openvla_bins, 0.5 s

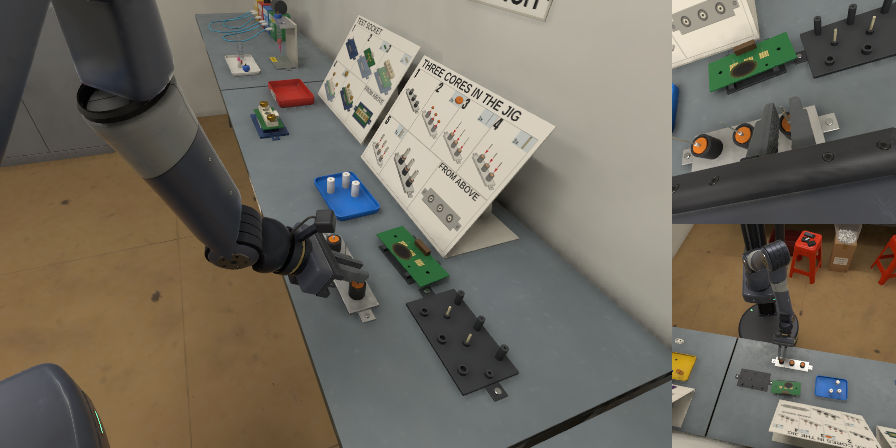R 36 78 604, 75 28 60, 35 61 -71, 14. Base. Camera 516, 3 -76 -64

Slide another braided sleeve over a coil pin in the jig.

117 117 110 128 128 128 33 128 128 128
